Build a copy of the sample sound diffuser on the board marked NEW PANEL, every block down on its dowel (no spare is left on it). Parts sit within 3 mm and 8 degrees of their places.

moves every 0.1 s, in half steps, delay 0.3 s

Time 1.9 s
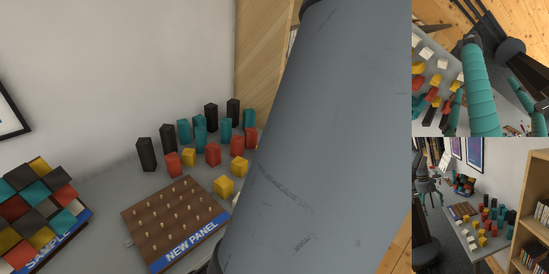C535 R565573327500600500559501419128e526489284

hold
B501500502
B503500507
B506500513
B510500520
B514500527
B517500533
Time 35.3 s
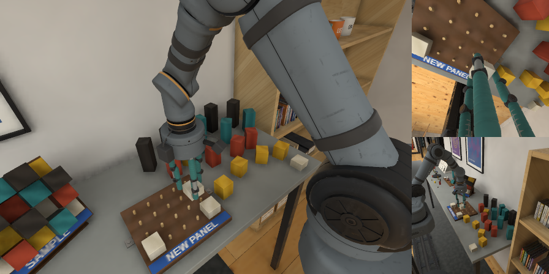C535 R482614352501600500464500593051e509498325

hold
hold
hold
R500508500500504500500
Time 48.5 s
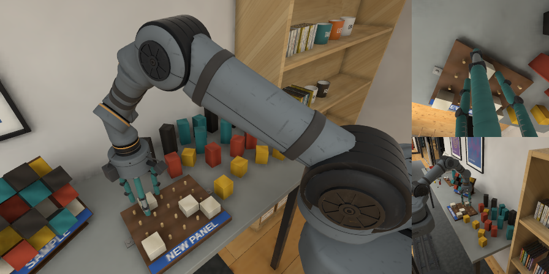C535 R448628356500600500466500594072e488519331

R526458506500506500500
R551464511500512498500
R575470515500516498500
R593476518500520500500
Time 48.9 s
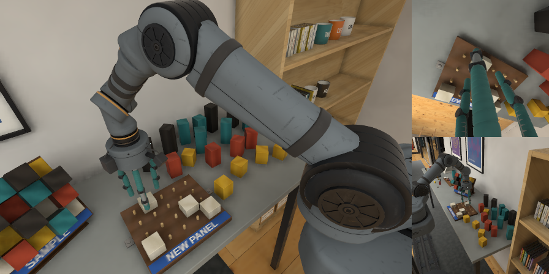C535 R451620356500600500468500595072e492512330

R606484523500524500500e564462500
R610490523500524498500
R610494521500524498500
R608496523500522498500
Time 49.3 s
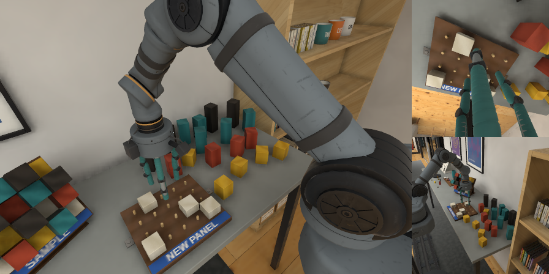C535 R470614360499600500482500598072e504503330

R604498523500522496500
R600498521500522496500
R581502516500518498500
R559508512500512498500
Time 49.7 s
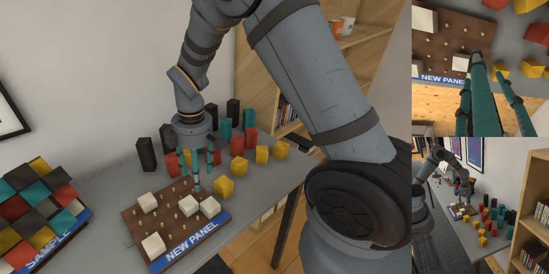C535 R493613364499600500499500600072e517496332

R534516506500508498500
R516518503
R506512502
hold
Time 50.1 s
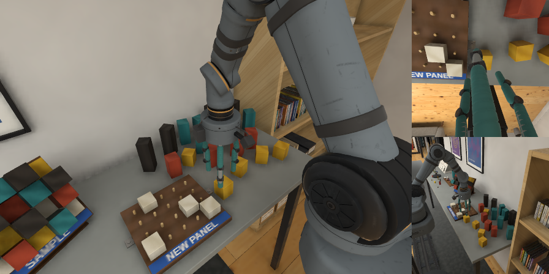C535 R507615367499600500510500600072e524495334

hold
hold
R498516500
R498532500
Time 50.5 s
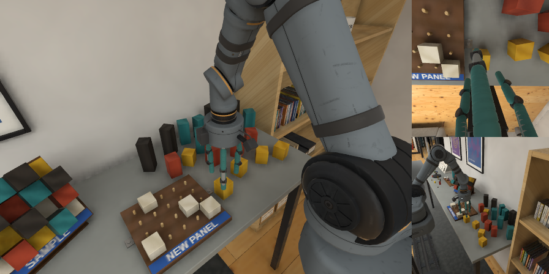C535 R508616367500600500510500599072e524495335

R498536502
R500532502
R500526500
R500520498
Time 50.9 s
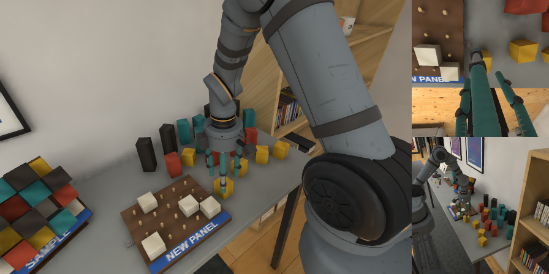C535 R508622367500600500510500599072e522499338

R500512500
hold
hold
R500498500500500500460
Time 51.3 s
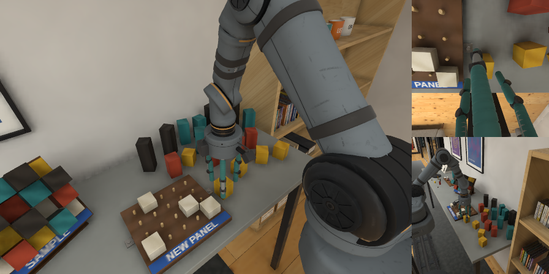C535 R508626367500600500510500599072e521501341

hold
R500500500
hold
hold
hold
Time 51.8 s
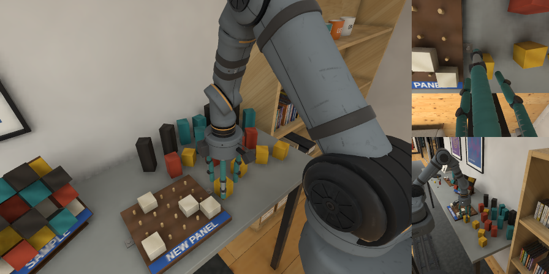C535 R508626367500600500510500599064e521501341

hold
hold
hold
hold
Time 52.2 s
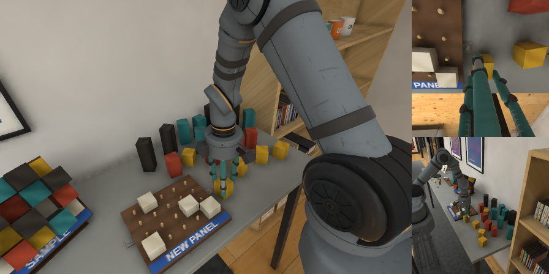C535 R508626367500600500510500599051e521501341

R500490500
R498478498
R496462494
R489450489
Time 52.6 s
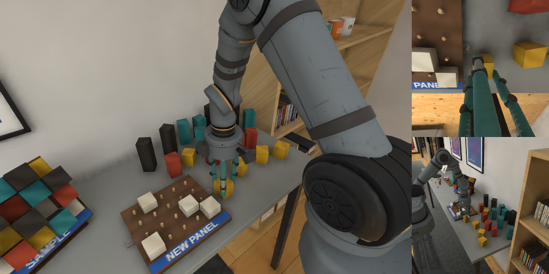C535 R508626367500600500510500599051e521501340

R480446477e507476453
R472450466500502498500
R459460453
R446472440500502500500
